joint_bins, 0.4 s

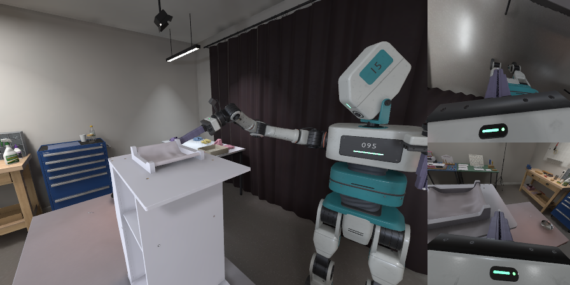R joints 108 57 -84 66 -132 63 43, 703 -580 549, 77 -47 -43, -52 -86 0, 2. L joints 121 46 -82 127 -52 99 103, 275 153 413, -3 -3 -100, 30 -95 2, 2. Torso joints 401. Base. Camera 1141 36 703, -70 -68 -22, -69 72 -3

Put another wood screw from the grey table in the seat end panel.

122 132 127 134 125 125 135 0 128 128 128 128 128 128 128 0 128 128 128 128
